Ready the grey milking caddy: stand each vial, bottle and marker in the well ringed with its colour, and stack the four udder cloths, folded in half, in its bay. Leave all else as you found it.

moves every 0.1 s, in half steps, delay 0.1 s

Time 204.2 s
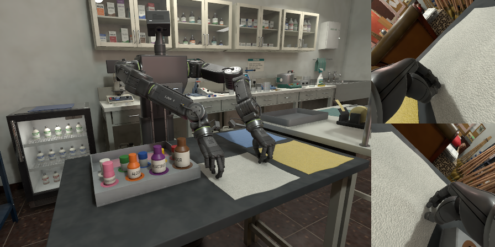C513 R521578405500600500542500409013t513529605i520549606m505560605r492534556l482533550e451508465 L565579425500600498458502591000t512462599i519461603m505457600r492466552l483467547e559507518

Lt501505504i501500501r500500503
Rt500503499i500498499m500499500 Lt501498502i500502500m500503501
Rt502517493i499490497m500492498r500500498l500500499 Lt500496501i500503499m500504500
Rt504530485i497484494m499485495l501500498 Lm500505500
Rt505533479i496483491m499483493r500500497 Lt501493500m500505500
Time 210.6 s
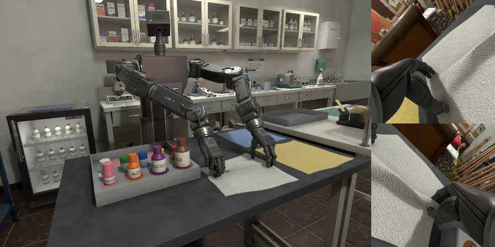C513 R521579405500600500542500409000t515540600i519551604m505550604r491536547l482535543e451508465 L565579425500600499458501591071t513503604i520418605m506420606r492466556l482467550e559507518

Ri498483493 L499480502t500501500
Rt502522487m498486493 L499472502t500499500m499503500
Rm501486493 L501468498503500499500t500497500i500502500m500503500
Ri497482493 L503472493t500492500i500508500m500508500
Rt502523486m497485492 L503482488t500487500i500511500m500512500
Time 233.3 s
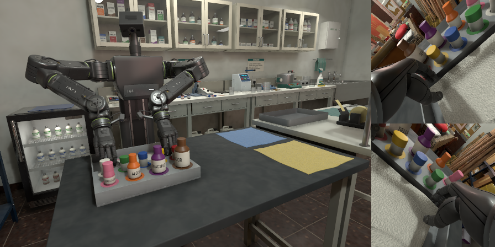C513 R434570414500600499545499411022t512522605i520556605m505557605r492534555l482533550e360491458 L478569433500600499455501589025t513478604i520443605m506436606r492466556l482467550e513494508

R499456508e494474504 L499456508m499507499
R498452510e489472506 L498450510
R494450513e488472508 L496450514
R495452515e485476509 L495452515
R495456515 L495456515
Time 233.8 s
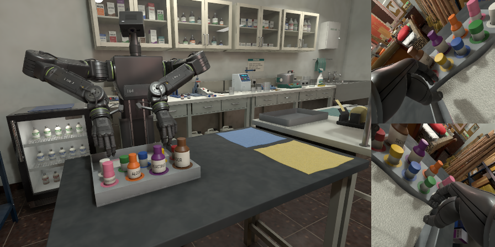C513 R433561415500600499545499411022t512522605i520556605m505557605r492534555l482533550e357486459 L478560434500600499455501589022t513478604i520443605m505443605r492466556l482467550e514488509

R496464514 L496464514
R498472510 L498472510
R499482508 L499484508
hold
hold
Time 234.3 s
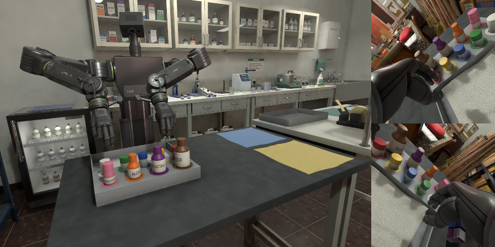C513 R432554417500600499545499411022t512522605i520556605m505557605r492534555l482533550e354483461 L477553436500600499455501589022t513478604i520443605m505443605r492466556l482467550e516484510

R501498503
L501498503
hold
R501498507t500495500i500506500m500505500 L502498505t500506500i500494500m500494500
R505498513t500489500i500511500m500511500 L505498513t500512500i500488500m500488500
R510498522t500484500i500516500m500515500 L509498524t500517500i500484500m500484500
R516498533t500482500i500517500m500517500 L513498534t500518500i500483500m500483500
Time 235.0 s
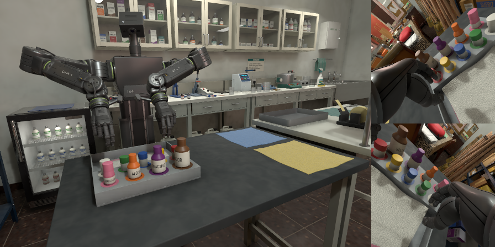C513 R433554418500600499545499411036t512515605i520564605m505564605r492534555l482533550e354482461 L477553437500600499455501589038t513485604i520435605m505435606r492466556l482467550e516483510

R523498543500502500500t500485500i500514500m500514500 L520500544t500514500i500487500m500487500
R530498551 L528500552500502500500
R538498556 L537500560e545490533
R551500562 L550500566e553486543
R561500564 L560502566e560486553
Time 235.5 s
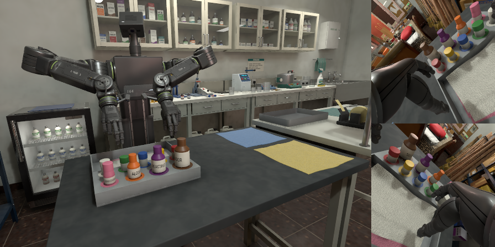C513 R438553427500600499544499410070t512498605i520581605m505581605r492534555l482533550e357483460 L482553447501600498456502590070t513502604i520420605m505419606r492466556l482467550e524482515

R569500561 L571502562502500501500
R575502557500502500500e576496481 L575502557
R578502552e586498483 L579502554
R578502550e589500487 L578502550503502499500
R579502548e587502490 L580502551
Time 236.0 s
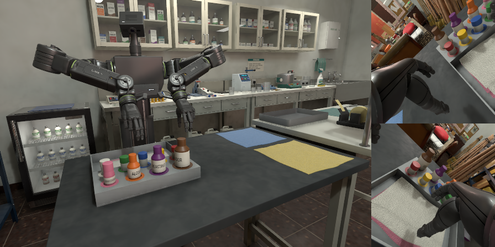C513 R453554439500600499543499410070t512497605i520581605m505581605r492534555l482533550e371482456 L497554459500600499456501590070t513502604i520420605m505419606r492466556l482467550e536480528

R578500550e586504494 L579502548
R578500550e584506498 L578502550
R578502550e589510502 L578502550500500500500
R579502548501502498500e589512507 L579502548
R574502546e581508510 L574502546500502500500e535522579
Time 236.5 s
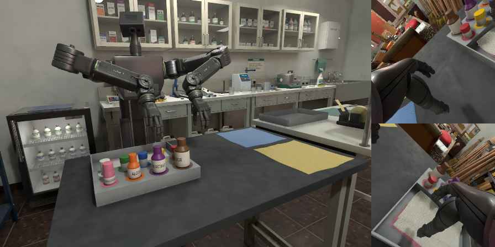C513 R470554449500600499543499410070t512497605i520581605m505581605r492534555l482533550e389482455 L514555469500600499457501590070t513502604i520420605m505419606r492466556l482467550e547480543

R565502542e575502513 L567502541e530528575
R553500534e567488517 L554500535
R542500528498500499500e558486517 L544500528
R532500521e542486514 L532500523
R521500516 L521500516
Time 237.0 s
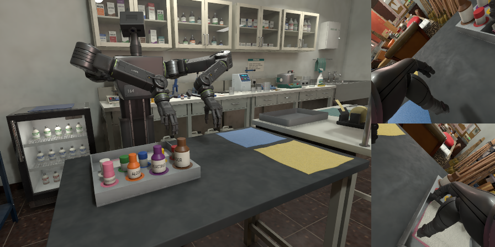C513 R483555456500600499542499409070t512497605i520581605m505581605r492534555l482533550e404482458 L527555477500600499458501591070t513502604i520420605m505419606r492466556l482467550e553483559

R513498510 L513498510
L507498505
hold
hold
hold
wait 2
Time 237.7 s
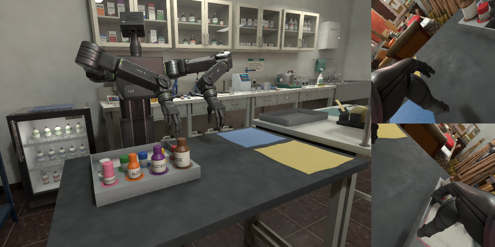C513 R486555458500600499542499409070t512497605i520581605m505581605r492534555l482533550e408481459 L530555478500600499458501591070t513502604i520420605m505419606r492466556l482467550e554484562

R496500500 L496498500
R494500499 L494498499
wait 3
R497498501 L497498501
hold
hold
B500504500
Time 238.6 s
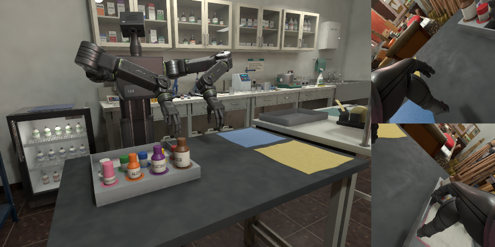C513 R485555458500600499542499409070t512497605i520581605m505581605r492534555l482533550e408481459 L529555478500600499458501591070t513502604i520420605m505419606r492466556l482467550e554484562

B500513500
B500523501
B499532501
B499540502
B499548502
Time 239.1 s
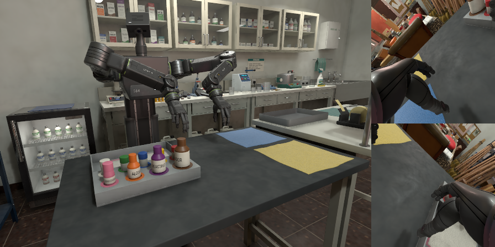C513 R495555463500600499542499409070t512497605i520581605m505581605r492534555l482533550e416481463 L539555483501600499458501591070t513502604i520420605m505419606r492466556l482467550e562484566

B499554502
B499558501
B499560502
B499562502
B499562502
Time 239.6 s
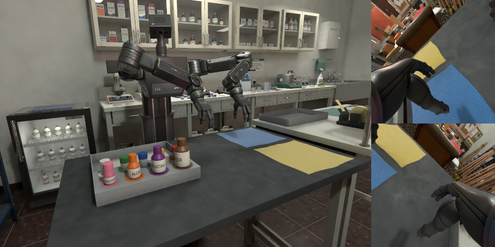C513 R523555477500600499543499410070t512497605i520581605m505581605r492534555l482533550e443481476 L567555498500600499457501590070t513502604i520420605m505419606r492466556l482467550e588484580

B499560502
B499556502
B499551502
B499544501
B500536501
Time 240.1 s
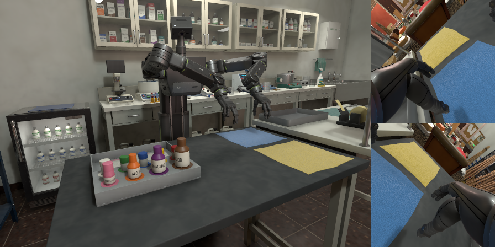C513 R551555492500600499544499410070t512497605i520581605m505581605r492534555l482533550e471481490 L595555512500600499456501590070t513502604i520420605m505419606r492466556l482467550e615484595

B500527501
B500518501
B500509500
hold
hold
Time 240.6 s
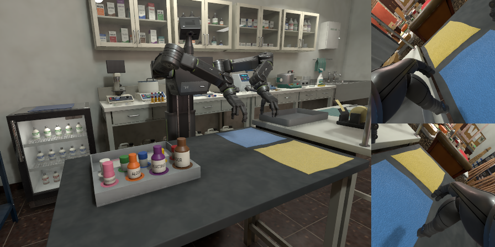C513 R561555496500600499544499410070t512497605i520581605m505581605r492534555l482533550e483481496 L605555517500600499456501590070t513502604i520420605m505419606r492466556l482467550e627484601

hold
hold
hold
hold
hold
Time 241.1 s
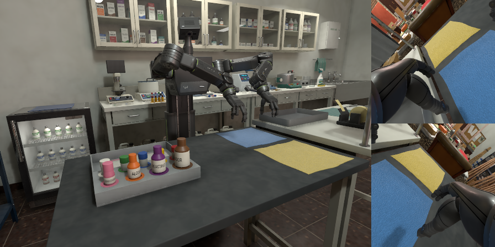C513 R561555496500600499544499410070t512497605i520581605m505581605r492534555l482533550e484481496 L605555517500600499456501590070t513502604i520420605m505419606r492466556l482467550e627484602

hold
R496502500 L496502500
R496506500 L496506500
R494514499 L495512498
R492518499 L493518497
